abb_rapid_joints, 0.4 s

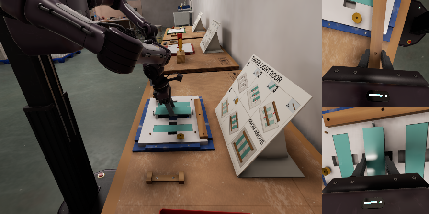R joints 60 14 -97 88 -60 -42 -25, 432 37 47, 29 9 -95, -3 -99 -11, 49. L joints 82 80 -122 114 -43 -2 -147, 336 301 77, 4 -30 -95, -99 -12 0, 30. Torso joints 807. Base. Camera 465 -772 489, -9 88 -46, 99 5 -9
T_ROB_R: MoveAbsJ [60.2,14.1,-96.6,87.6,-59.9,-41.6,-24.7], vmax, fine, tool0;
T_ROB_R: g_MoveTo 49.1;
T_ROB_L: MoveAbsJ [82.4,80.4,-122.1,113.6,-43.1,-1.7,-146.6], vmax, fine, tool0;
T_ROB_L: g_MoveTo 29.5;
Set_torso [806.5];
Set_base [0.0,0.0,0.0];

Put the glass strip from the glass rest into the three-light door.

T_ROB_R: MoveAbsJ [59.9,14.1,-97.1,87.1,-58.7,-41.7,-25.6], vmax, fine, tool0;
T_ROB_R: g_MoveTo 38.1;
T_ROB_L: MoveAbsJ [82.4,80.5,-122.1,113.6,-43.1,-1.6,-146.7], vmax, fine, tool0;
T_ROB_L: g_MoveTo 15.6;
Set_base [0.0,-0.1,0.0];
